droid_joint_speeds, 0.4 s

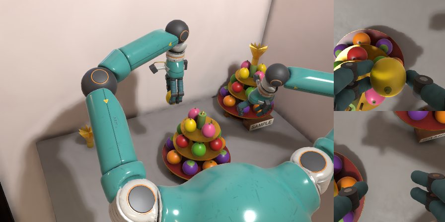R joints 123 98 -76 130 -88 81 -26, 467 -275 213, 39 -1 -92, -4 -100 0, 52, tips 0 -35 146, 12 34 147, -12 34 147. L joints 139 42 -80 75 -65 100 65, 516 14 293, 0 0 -100, 100 0 0, 35, tips 0 26 145, 12 -26 146, -12 -26 146. Torso joints 386. Base. Camera -392 331 967, 75 -25 -61, -27 -96 6

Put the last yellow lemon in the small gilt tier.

[0.00, 0.00, 0.00, 0.00, 0.00, 0.00, 0.00, 0.58, 0.000, 0.000, 0.000, 0.000, 0.000, 0.000, 0.000, 0.000, 0.000, 0.25, -0.61, 0.02, -0.61, 0.11, 0.13, 0.38, 0.84, 0.000, 0.006, 0.001, 0.000, -0.003, 0.000, 0.000, -0.003, 0.000, 0.000, 0.000, 0.000, 0.000]
